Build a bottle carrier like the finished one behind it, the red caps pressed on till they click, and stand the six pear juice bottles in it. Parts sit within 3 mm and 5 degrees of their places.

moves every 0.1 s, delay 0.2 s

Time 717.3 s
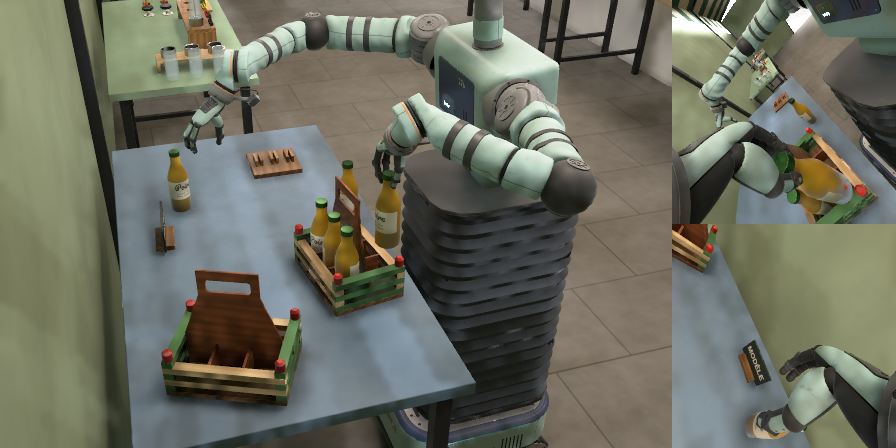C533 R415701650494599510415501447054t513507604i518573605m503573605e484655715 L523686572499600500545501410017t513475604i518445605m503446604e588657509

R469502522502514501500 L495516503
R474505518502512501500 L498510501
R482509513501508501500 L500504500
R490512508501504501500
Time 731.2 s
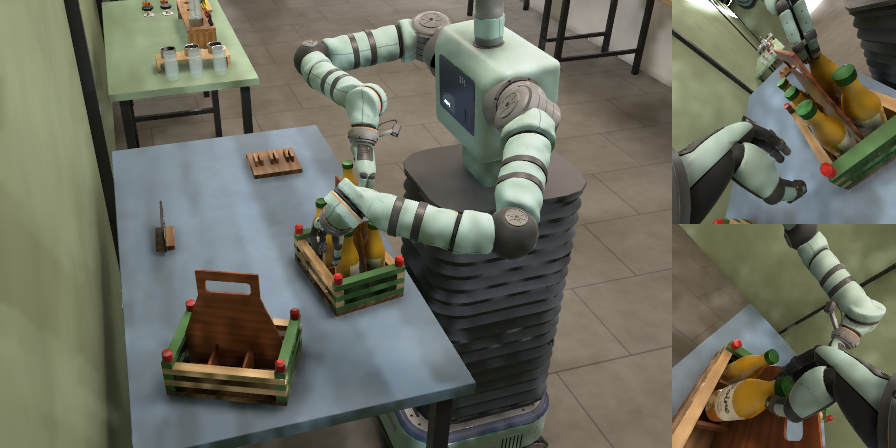C533 R511706590484599497504498400017t514525604i519555605m503553604e485662681 L494716552500600501553501415036t513485604i518436605m503437605e575678515

R501509501
R501505501
R501502501
R501501502
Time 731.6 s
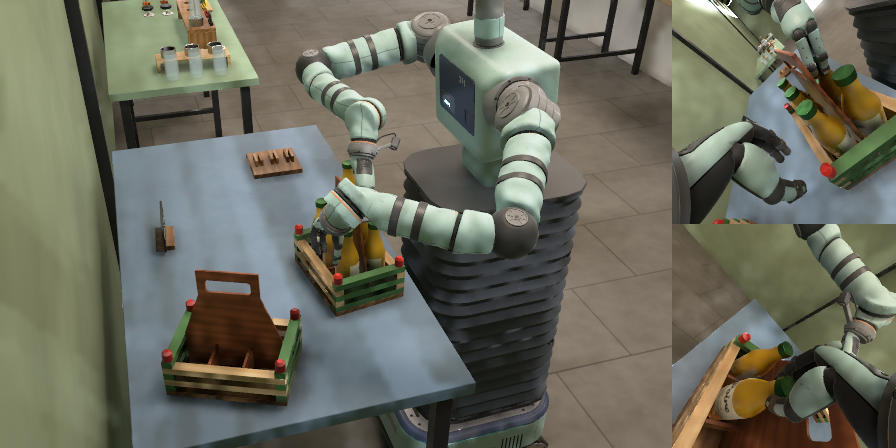C533 R511713590484599497504498400017t514525604i519555605m503553604e485667681 L494716552500600501553500415036t513485604i518436605m503437605e575678515

R501500502
R501500501
R501500501
hold
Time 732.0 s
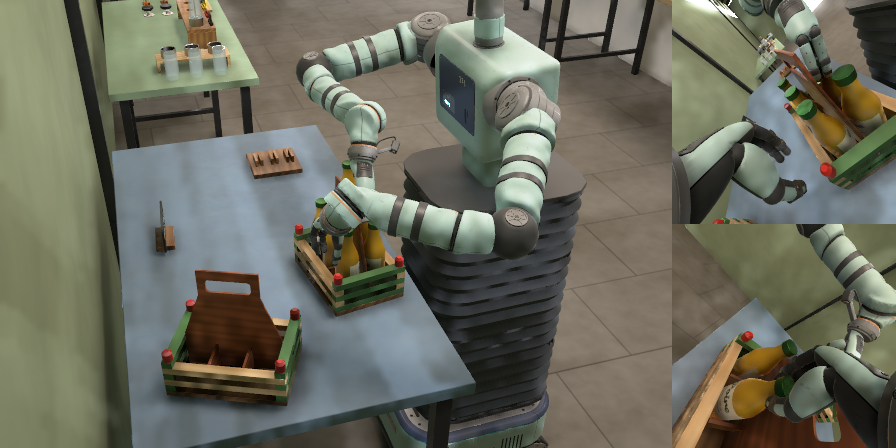C533 R511715590484599497504498400017t514525604i519555605m503553604e486668682 L494716552500600501553501415036t513485604i518436605m503437605e575678515

hold
R500501501t502513496i499490497m500498499
Rt501505499i500496499m500499500
Rt500499500i500501500m500501500
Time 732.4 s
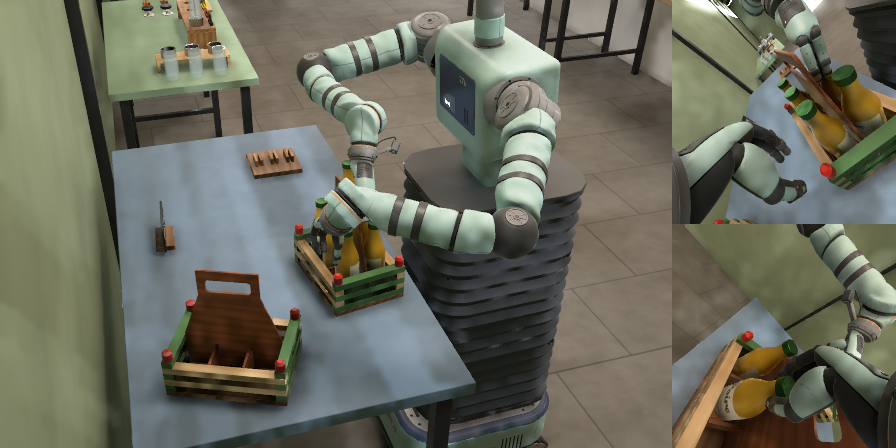C533 R511715590484599497504497400017t513525604i518555605m503553604e486668681 L494716552500600501553500415036t513485604i518436605m503437605e575678515

Rt500499500i500501500m500502500
Rt500498500i500502500m500502500
Rt500498500i500502500m500503500
Rt500494500i500506500m500506501
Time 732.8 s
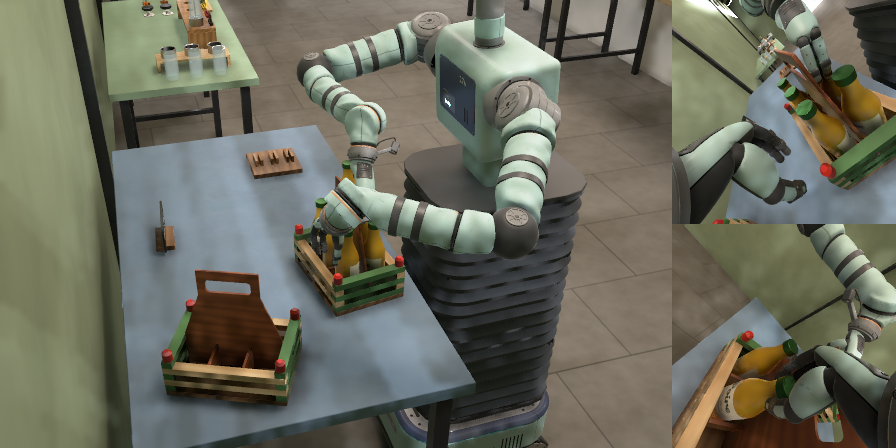C533 R511716590484599497504497400020t513523604i519557605m503555604e486669681 L494716552500600501553501415036t513485604i518436605m503437605e575678515

Rt500493500m500507501
Ri499504500
Rm501504501
R501497501t500498500i499502500
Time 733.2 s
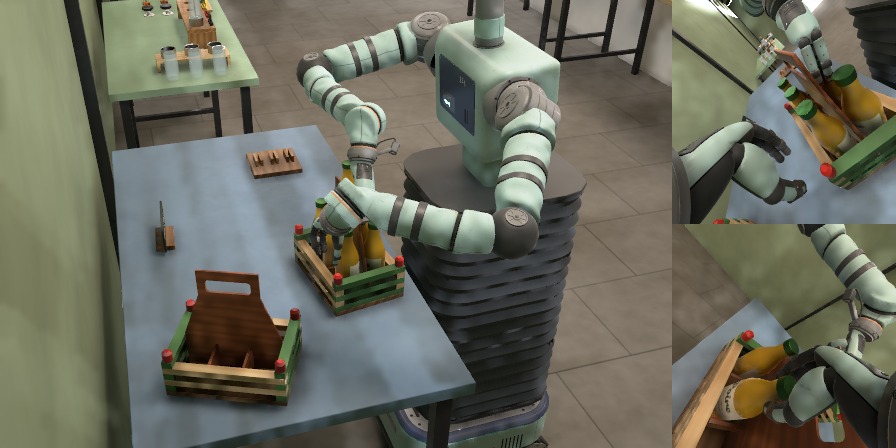C533 R511716590484599497504498400032t513517604i519562605m503561605e486669682 L494716552500600501553501415036t513485604i518436605m503437605e575678515

R501490502t500493500i500507500m500508500
R501480502t500490500i500509500m500509500
R502469504500499499500m500508500
R504462508500498499500i500504500
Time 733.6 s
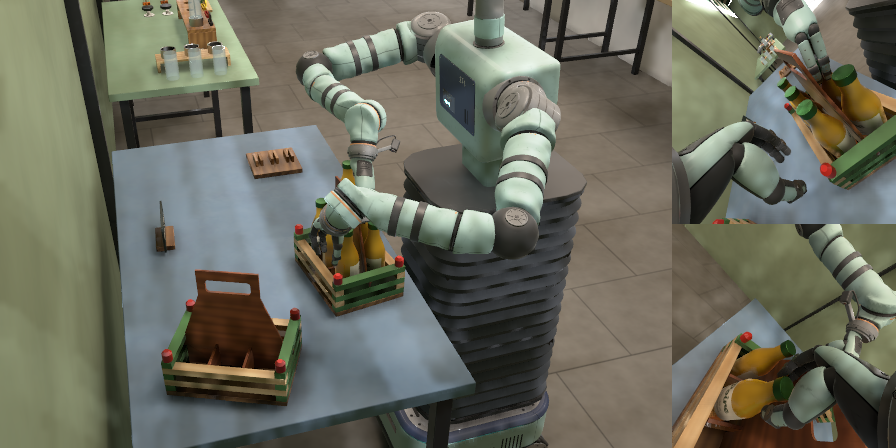C533 R511712590484599497504497400045t513511604i518569605m503568605e485666682 L494716552500600501553501415036t513485604i518436605m503437605e575678515

R510466522500496498500
R516477536501495497500
R519489546501495496500
R518498550501495496500
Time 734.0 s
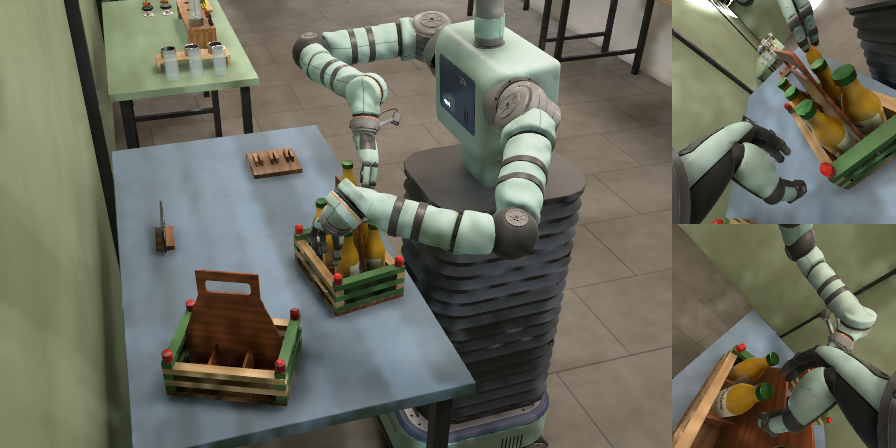C533 R514700596487599496509497400054t513506604i518572605m504572605e484657685 L494716551500600501553501415036t513485604i518436605m503437605e575678515

R512502551502495497500
R504503551502495497500
R493504550502495496500
R484504549502495496500e517501561
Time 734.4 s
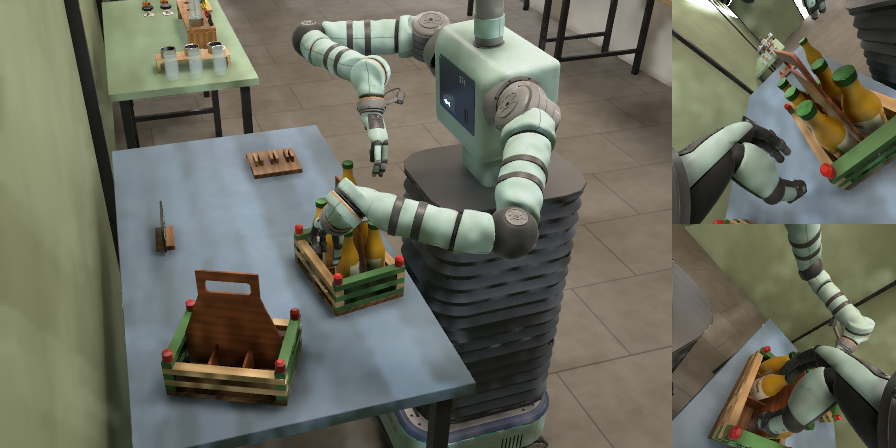C533 R520699617491600497516498401054t513506604i518572605m504572605e483655703 L494716552500600501553501415036t513485604i518436605m503437605e575678515

R478503543502496497500e519499557
R476504538502496497500
R477506531502496497500
R481508525501497498500
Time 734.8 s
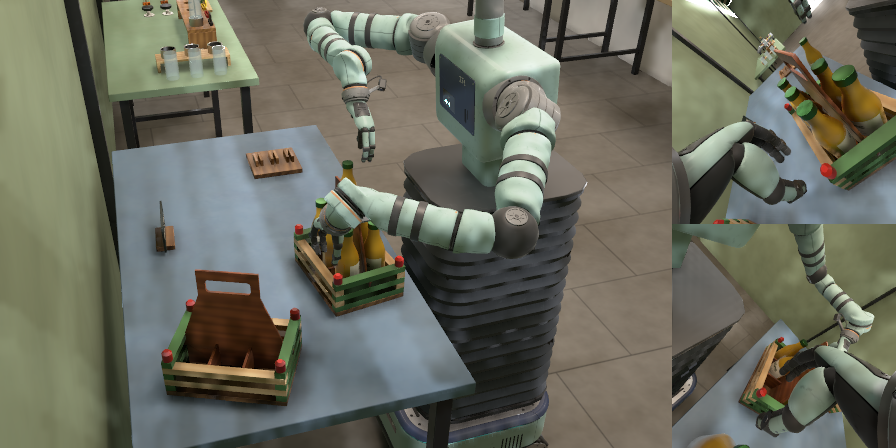C533 R512701639497600498523499403054t513506604i518572605m504572605e491655733 L494716552500600501553500415036t513485604i518436605m503437605e575678515

R487512518501498499500
R493514511501498499500 L501499500
R497509505
hold
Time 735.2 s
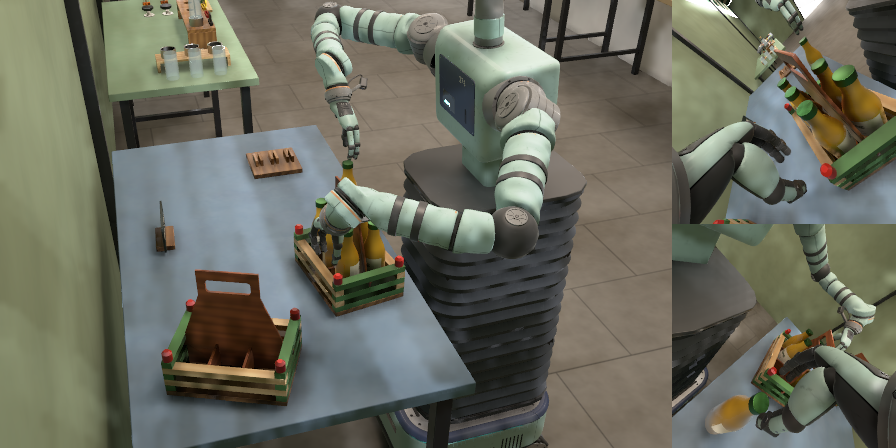C533 R506705647500600499527499404054t513506604i518572605m504572605e496655741 L494716552500600500553500415036t513485604i518436605m503437605e575678515

hold
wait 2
R501499500
R502499499
hold
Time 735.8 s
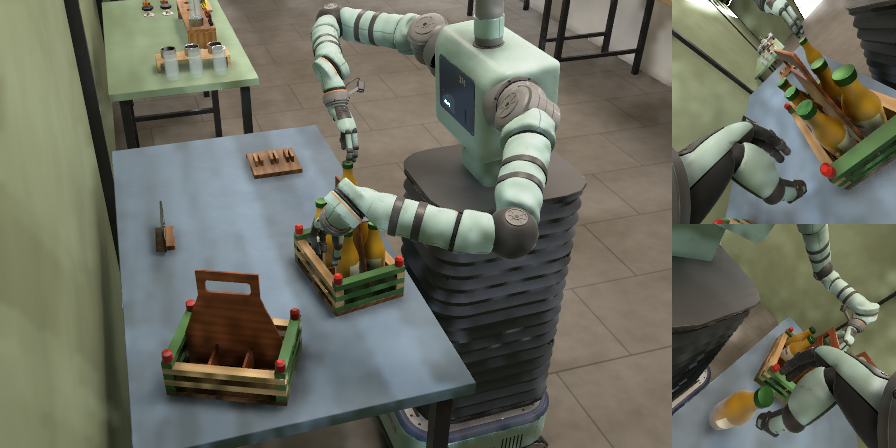C533 R505707647500600500528500404054t513506604i518572605m504572605e497657742 L494716552500600500553500415036t513485604i518436605m503437605e574678515

hold
hold
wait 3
R500507501t500507501i500495500m500494500
R499515501t500513501i500489500m500489500
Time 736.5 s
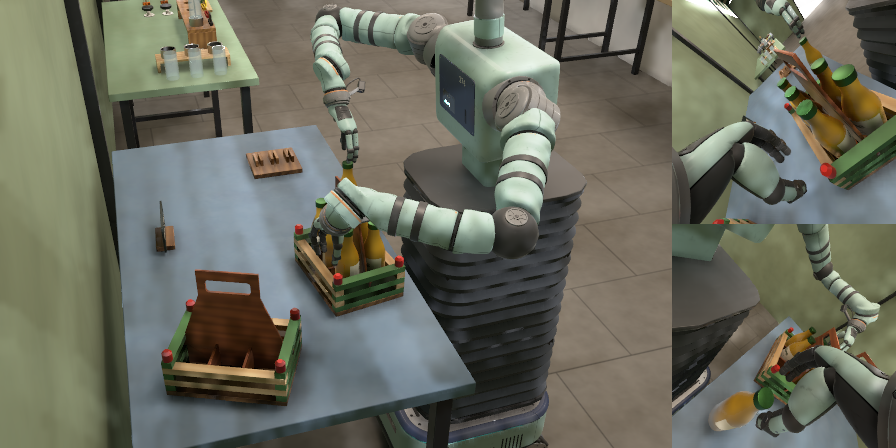C533 R505707647500600500527500404054t513506604i518572605m504572605e496657741 L494716552500600500553500415036t513485604i518436605m503437605e574678515

R500520501501500500500t500513500i500488500m500488500
R501521500t500511500i500488500m500488500
R501516500t500511500i500489500m500489500
R501509501t500505499i500496499m500498499
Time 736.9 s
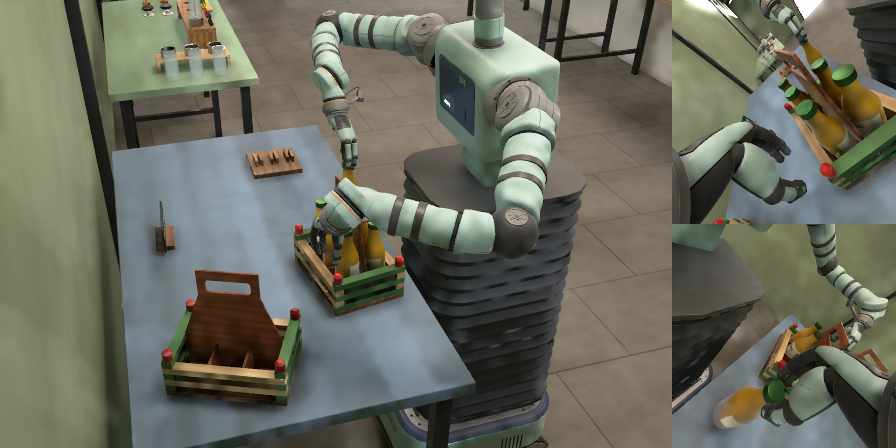C533 R505714647500600501528501404032t513517605i518562606m504562605e496661741 L494716552500600500553500415036t513485604i518436605m503437605e574678515

R502504501t500500499i500498500m500498500
Rt500504499i500495499m500498500
Rt501514496i499488497m500493498
Rt502524492i499483494m500491496
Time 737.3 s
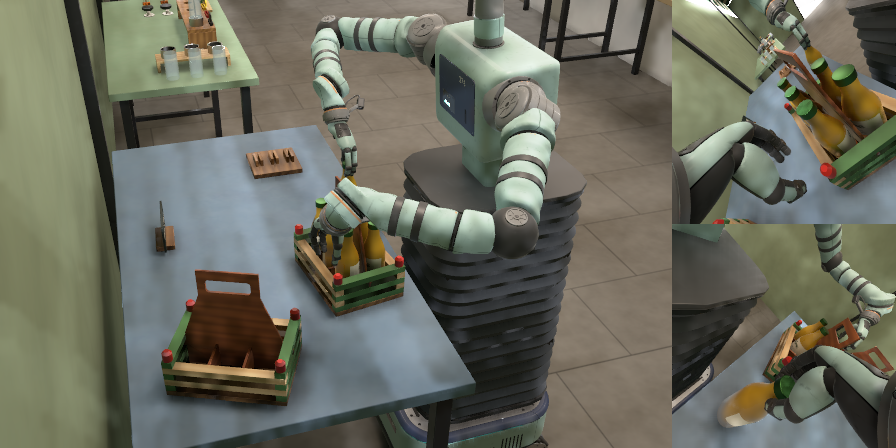C533 R505719647500600501527501404022t513522604i518556605m504556605e497664741 L494716552500600500553500415036t513485604i518436605m503437605e575678515

Rt503525491i499483494m500491497
Rt503523492i499485495
Rt502521493m501493498
R500498501t502513496i499490497m501496498
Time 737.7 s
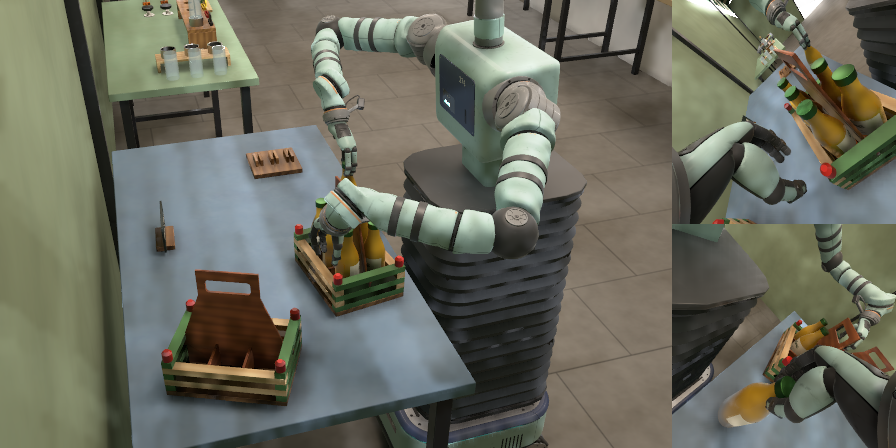C533 R505719647500600501527501404017t512524604i518554605m503554605e497664741 L494716552500600500553500415036t513485604i518436605m503437605e575678515

R500494501t501511497i500492498
R501491500t501509498i500493498m500497499
R501492500
Rt501511497
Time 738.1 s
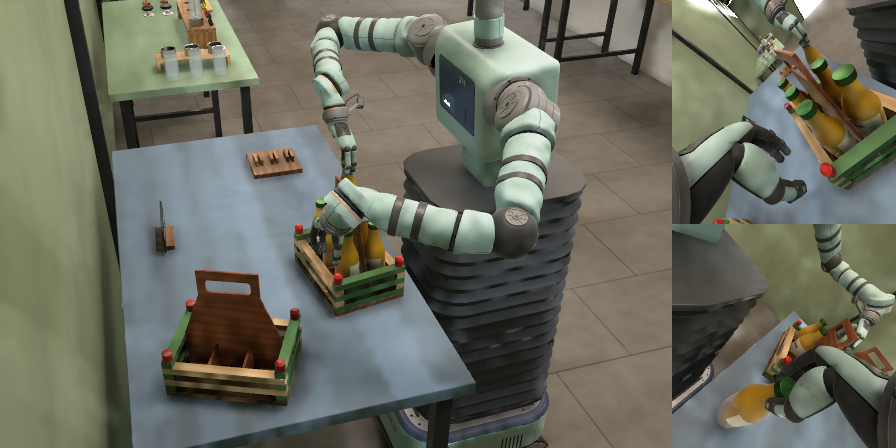C533 R505718647500600501527501404018t513524604i518554606m504554605e497664741 L494716552500600500553500415036t513485604i518436605m503437605e574678515

R502496501
Rt501511497
Rt502510497
hold
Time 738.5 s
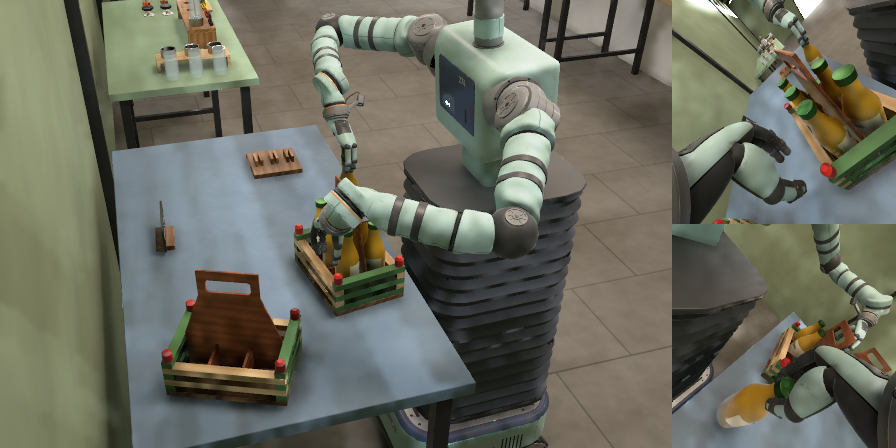C533 R505716647500600501528501404018t512523604i518554605m503554606e496663741 L494716552500600500553500415036t513485604i518436605m503437605e575678515

hold
R501498500
hold
hold
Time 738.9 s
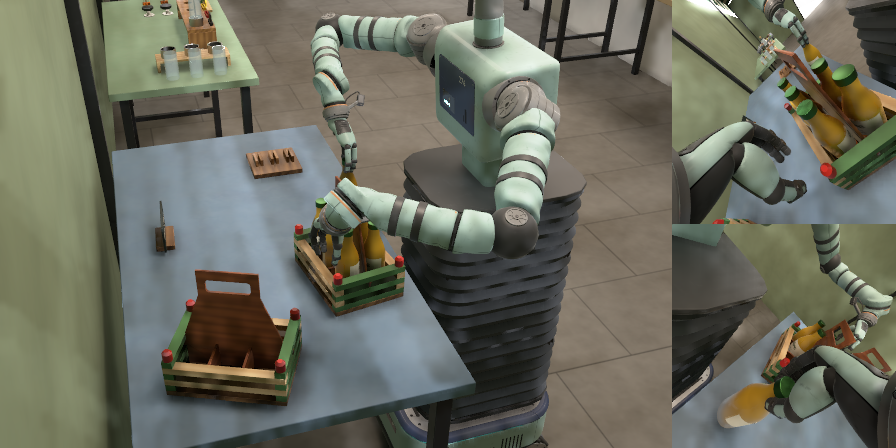C533 R505716647500600501528501404018t513523604i518554605m503554606e496663741 L494716552500600500553500415036t513485604i518436605m503437605e575678515

hold
hold
hold
hold
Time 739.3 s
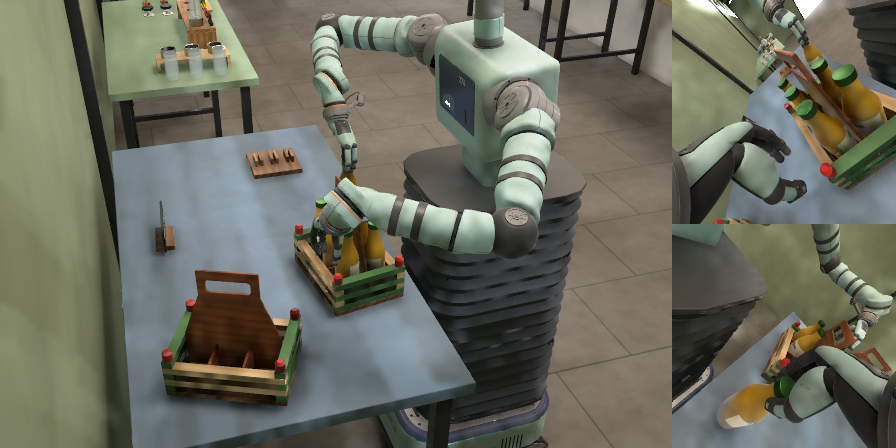C533 R505716647500600501528501404018t513523604i518554605m503554606e496663741 L494716552500600500553500415036t513485604i518436605m503437605e575678515

R501493500
R501487500
R501479497500499500500
R502471493500498500500
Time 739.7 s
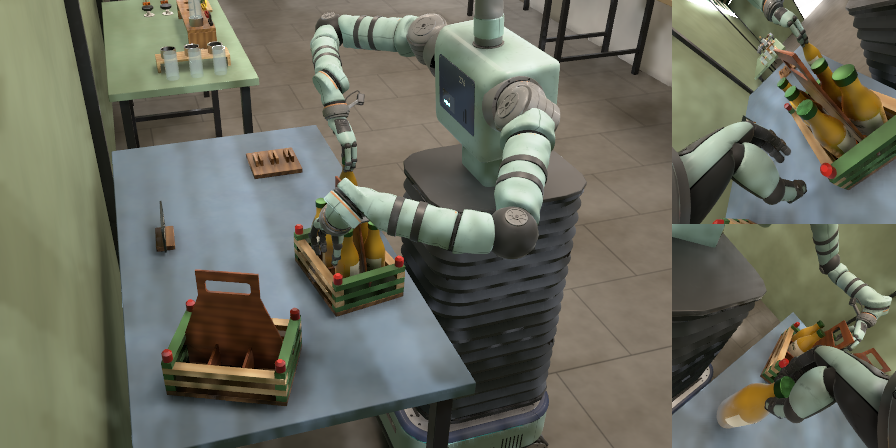C533 R505715647500600501528501404018t513523604i518554605m503554606e496662741 L494716552500600500553500415036t513485604i518436605m503437605e575678515

R503464486500497500500
R504461479500496501500
R505462471499496500500
R506465464499497500500
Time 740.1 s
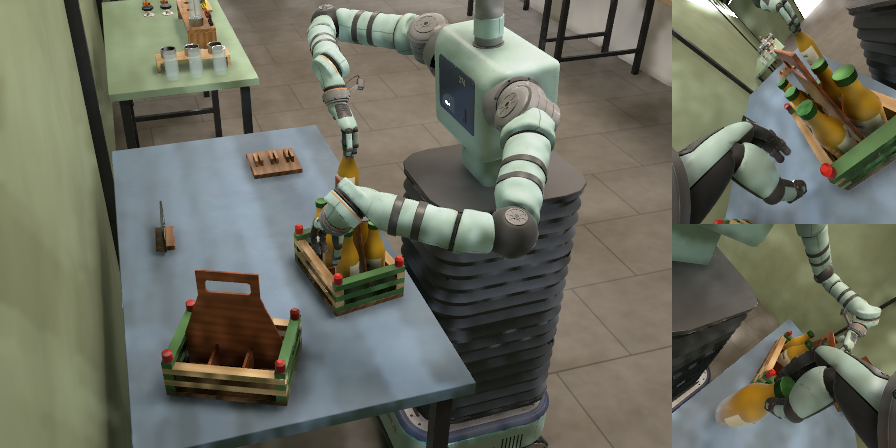C533 R505702642500600501531501405018t513523604i518554605m503554606e494656737 L494716552500600500553500415036t513485604i518436605m503437605e575678515

R506470459500497500500
R506476457500496501500
R505483458499496501500
R503491460499497500500
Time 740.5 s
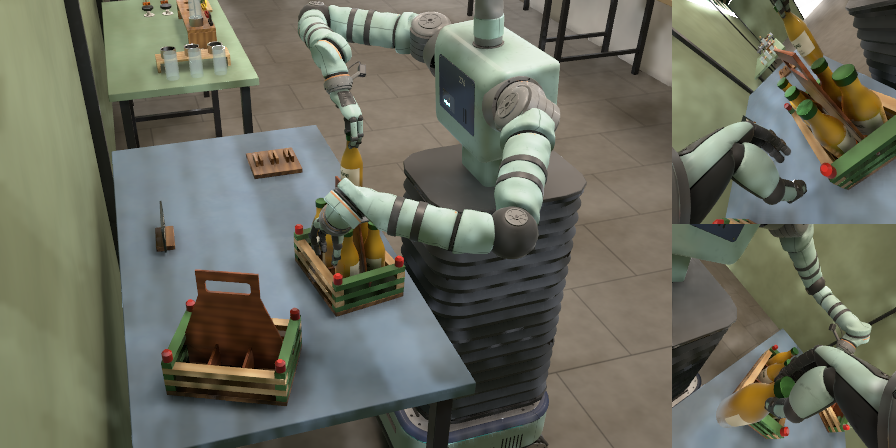C533 R507689626500600501536501407018t513523604i518554605m503554606e486649721 L494716552500600500553500415036t513485604i518436605m503437605e575678515

R500502467499498500500
R498511475499498501500
R496517484499498501500
R495518492499498500500
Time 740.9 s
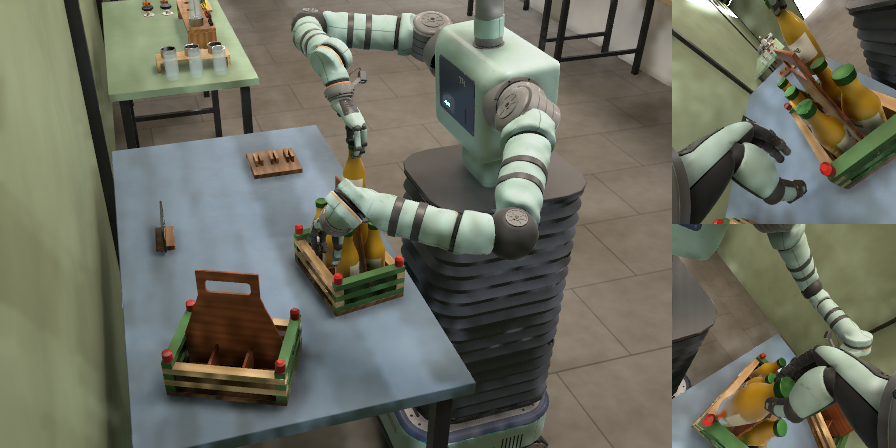C533 R508688609499600501541501409018t513523604i518554605m503554606e483647702 L494716551500600500553500415036t513485604i518436605m503437605e575678515

R496514497
R498509499
R500503500
hold
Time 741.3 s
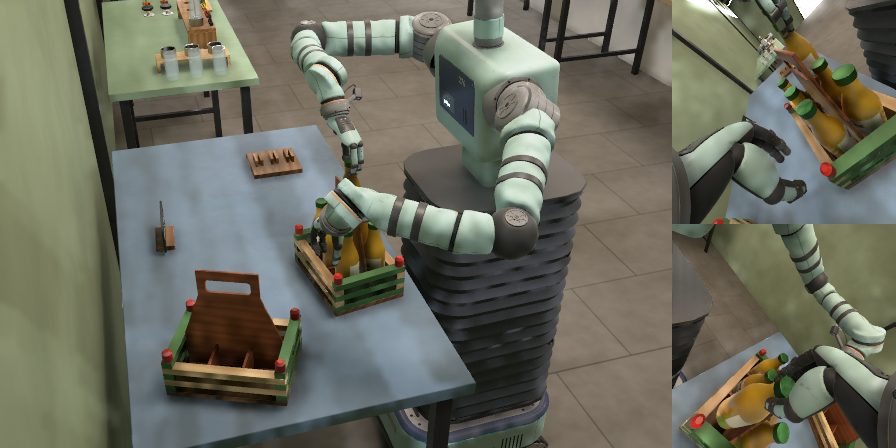C533 R506696605499600500543501410018t513523604i518554605m503554606e482654696 L494716552500600500553500415036t513485604i518436605m503437605e575678515

R500498502
hold
hold
hold
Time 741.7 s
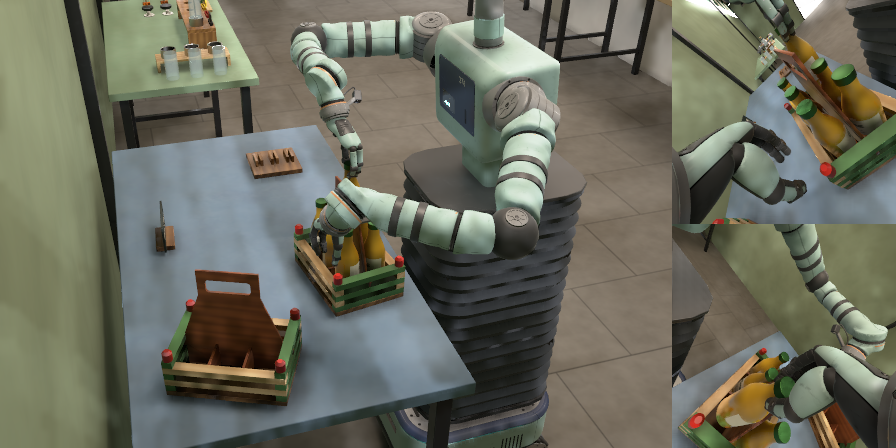C533 R506696605499600500543501410018t513523604i518554605m503554606e482655696 L494716551500600501553501415036t513485604i518436605m503437605e575678515

hold
hold
hold
hold
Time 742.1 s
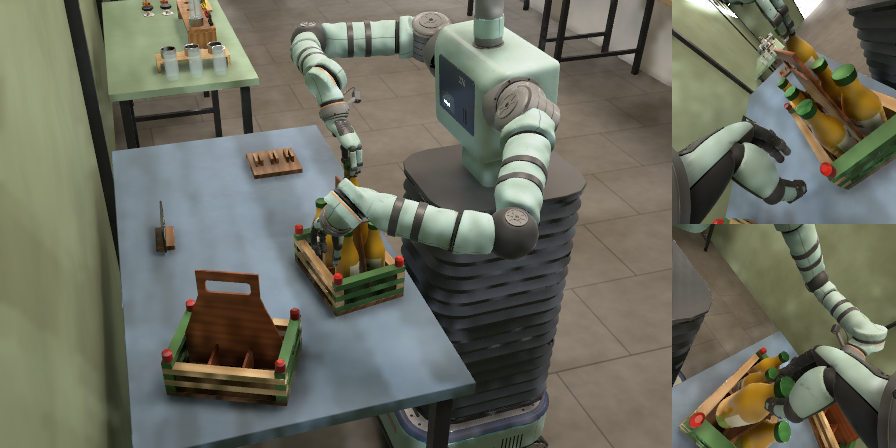C533 R506696605499600500543501409018t513523604i518554605m503554606e482655697 L494716552500600501553501415036t513485604i518436605m503437605e575678515

R501497502
hold
hold
hold
hold
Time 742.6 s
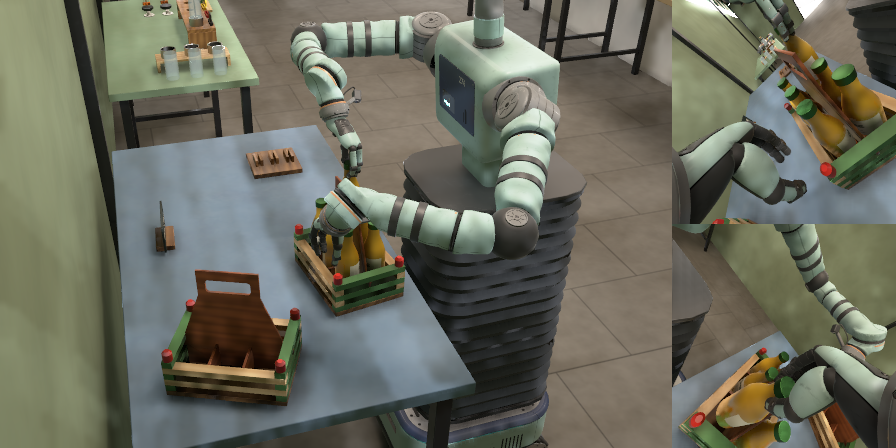C533 R506696605499600500543501409018t513523604i518554605m503554606e482654697 L494716552500600501553500415036t513485604i518436605m503437605e575678515

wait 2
R501503502
R500510501
R499516501
R499520501499500501500
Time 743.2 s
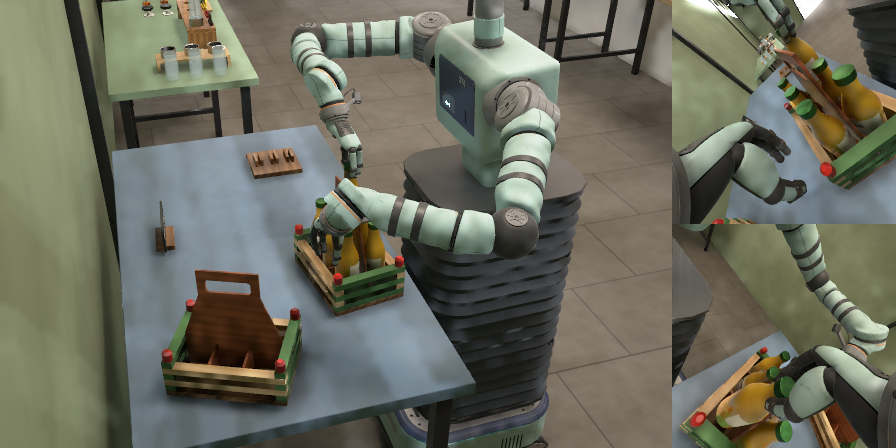C533 R506698605499600500543501410018t513523604i518554605m503554606e482655697 L494716551500600501553501415036t513485604i518436605m503437605e575678515

R500522501
R500522501
R500519501
R501514501
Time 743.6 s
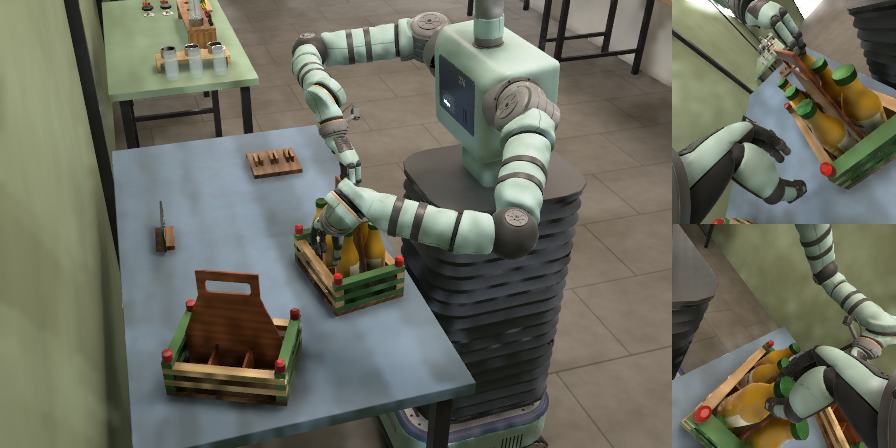C533 R505708605498600500543500410018t513523604i518554605m503554606e483662697 L494716552500600501553500415036t513485604i518436605m503437605e575678515

R501508501
R501505502
R501502502
R501501501
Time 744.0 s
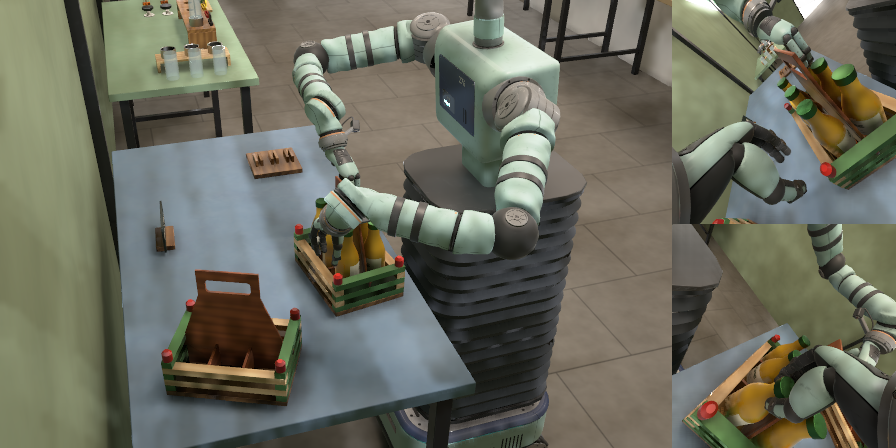C533 R505714604498600500543500410018t513523604i518554605m503554606e484667697 L494716551500600501553501415036t513485604i518436605m503437605e575678515

R501501501
R501501501
hold
hold
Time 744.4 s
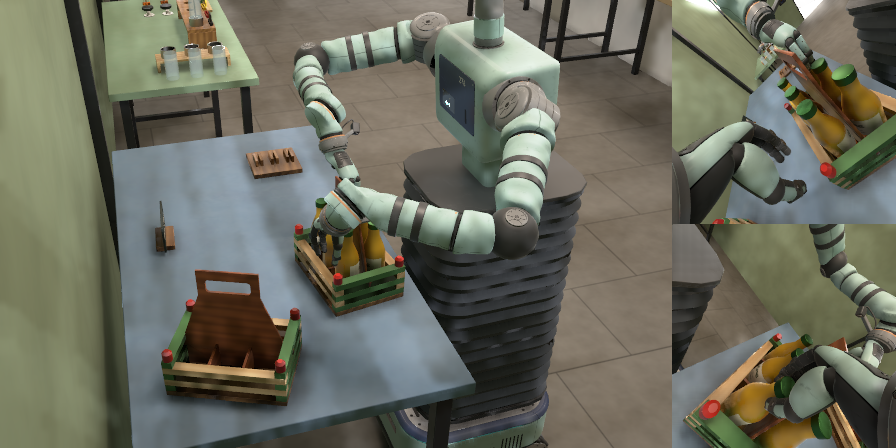C533 R505716604498600499543500410018t513523604i518554605m503554605e484668697 L494716552500600500553501415036t513485604i518436605m503437605e575678515

hold
R500501501t501505499i500496499m500499500
Rt499500500i500499500m500500501
Rt500499500i500501500m500501500
Rt500499500i500502500m500502500
Rt500498500i500503500m500503500
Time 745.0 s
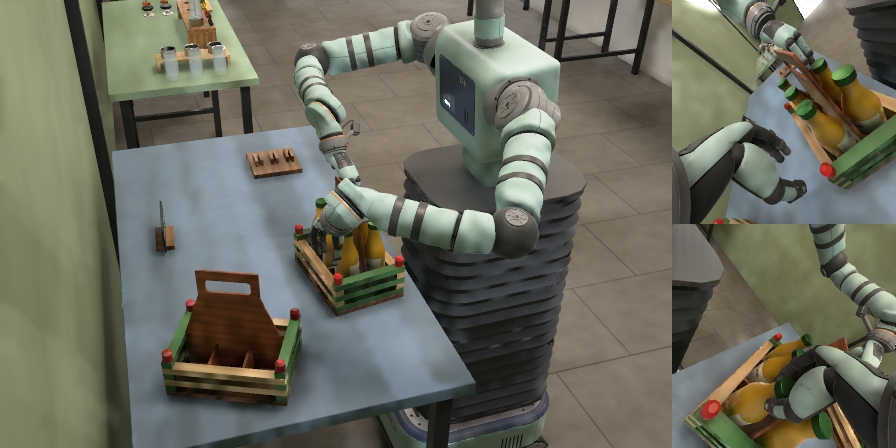C533 R505716604498600499543500410020t513522604i518555606m503554606e484668697 L494716552500600501553501415036t513485604i518436605m503437605e575678515

Rt500497500i500503500m500503500
Rt500492500i500508500m500508500
Rt500494500
Rt500497500i500505500
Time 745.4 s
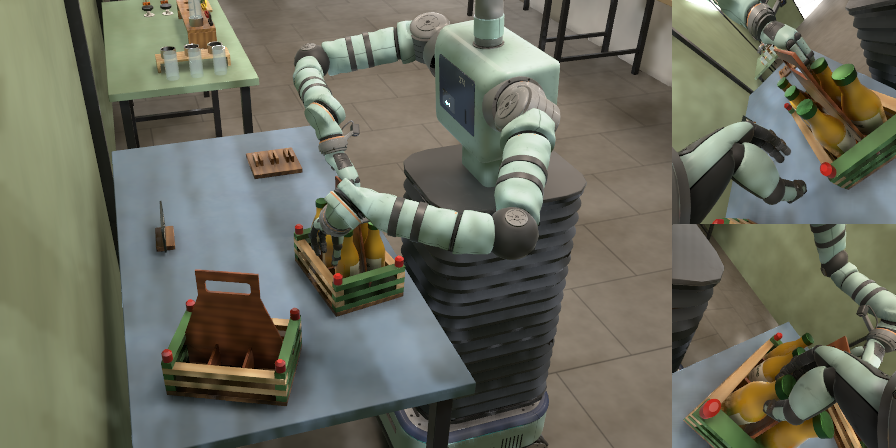C533 R505716604498600500543500410028t513518604i518559606m503558606e484668697 L494716552500600501553500415036t513485604i518436605m503437605e575678515

R501499501
hold
hold
R501489502t500495500i500504500m500505500 L501489501t500506500i500494500m500494500
R501477502t500493500i500507500m500507500 L501477501t500507500i500493500m500493500
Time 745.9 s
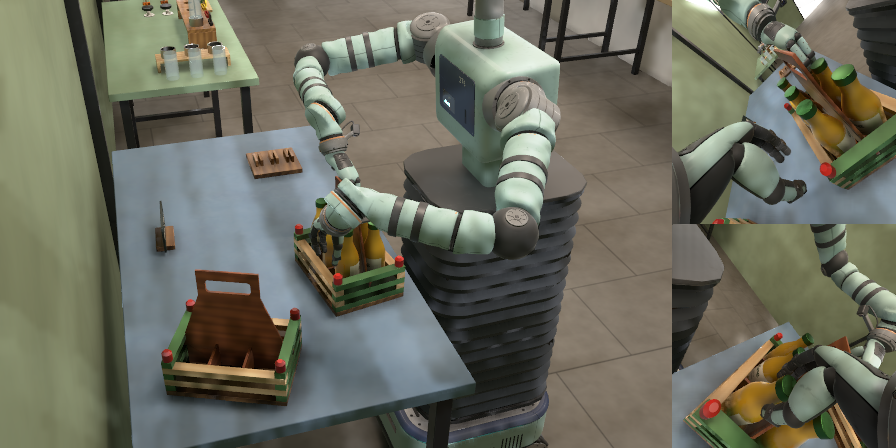C533 R505716604498600500543500410036t513515604i518564606m503564606e484668697 L494716551500600500553500415036t513485604i518436605m503437605e575678515

R502466505500502500500 L501465502
R503461512500504500500m500503499 L501455501
R505470529500506499500 L501448501
R506486545500508499500 L500446502
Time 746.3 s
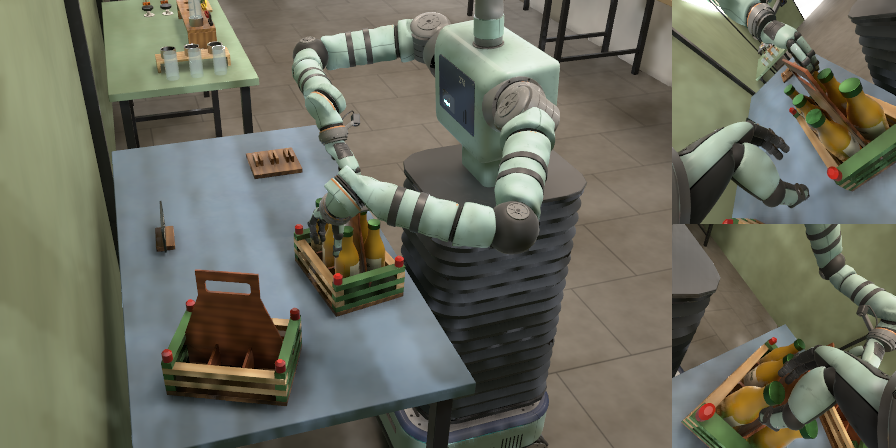C533 R505708605498600500541500409047t513510604i518569606m503569606e483663698 L494707551500600500553500415047t513490604i518430605m503431605e574673514

R503499554500508499500 L500445503
R499507555500508500500 L501445502
R490511552501508500500 L501447501
R479511548501508499500 L501452500
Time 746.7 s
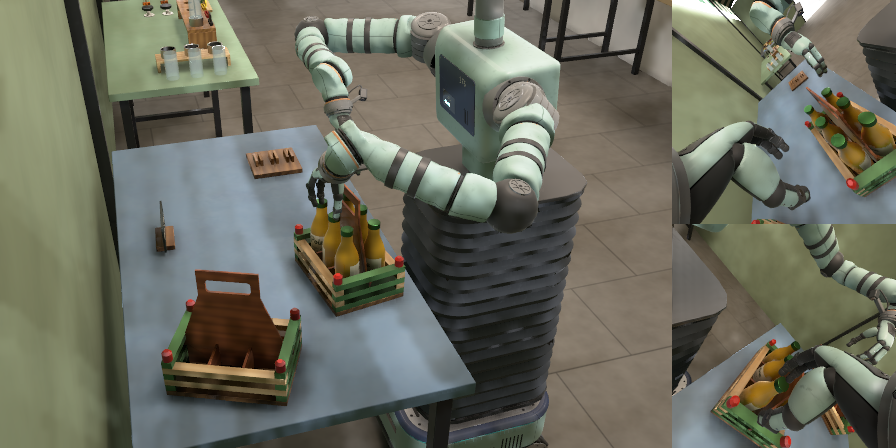C533 R506701625499600499530499405050t513509604i518571606m503570605e486656722 L494682552500600500553500415049t513491604i518430605m503430605e570658512

R468511541501509499500 L500458500
R462512534501509500500 L500464501
R463517526500508500500 L501474501
R468523521500507500500 L501483500
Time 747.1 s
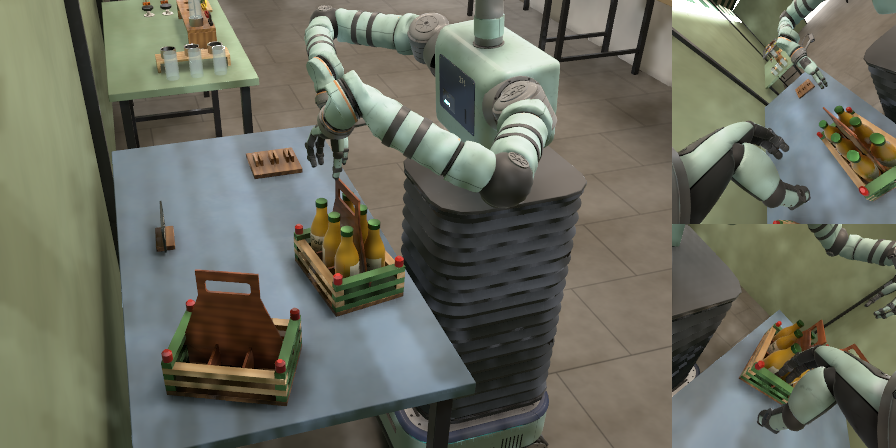C533 R497706642499600499519500402050t513509604i518571606m503570605e494656738 L494664552500600500553500415049t513491604i518430605m503430605e568650513

R478528514501506500500 L501490500
R487530508501506501500
R495527504500505501500
R499521502500503500500
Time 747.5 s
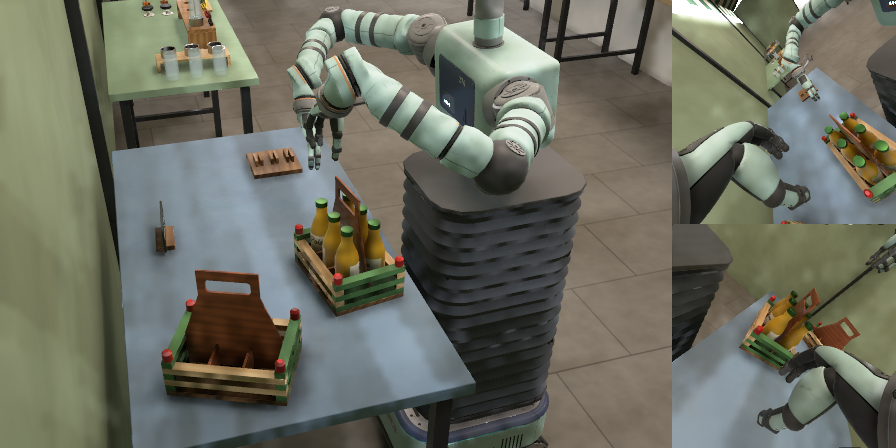C533 R484716652500600500508500400050t513509604i518571606m503570605e499660744 L494656552500600501553501415049t513491604i518430605m503430605e566646514

R500511501500502500500
R501503500
hold
hold
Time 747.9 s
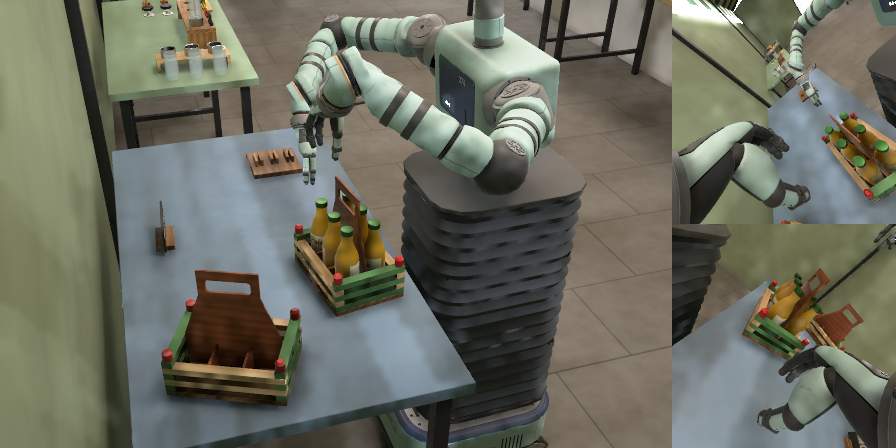C533 R482726653500600500502500400050t513509604i518571606m503570605e499665744 L494656552500600500553501415049t513491604i518430605m503430605e566646514

hold
hold
hold
R501498500
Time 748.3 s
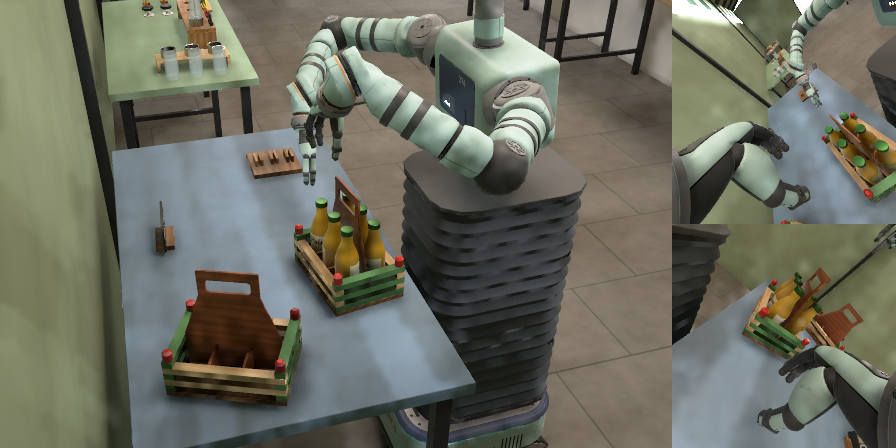C533 R482726653500600500502500400050t513509604i518571606m503570605e499665744 L494656552500600500553500415049t513491604i518430605m503430605e566646514

hold
hold
R501499500
hold
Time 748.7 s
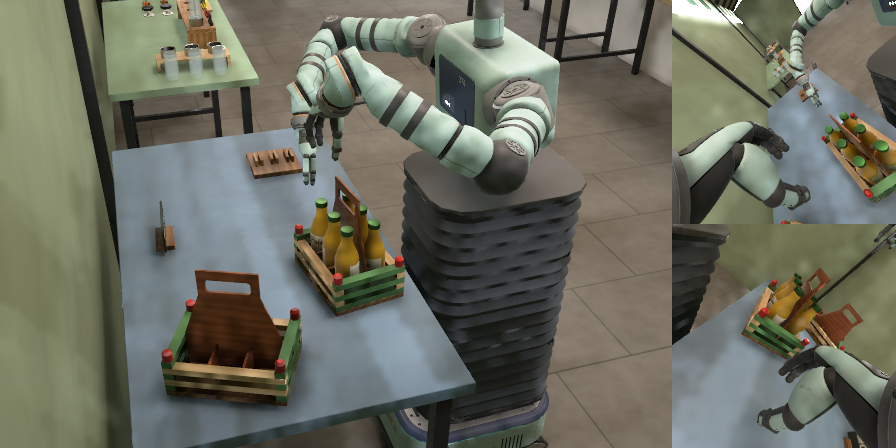C533 R482726652500600500502500400050t513509604i518571606m503570605e499665744 L494656552500600500553500415049t513491604i518430605m503430605e566646514

done
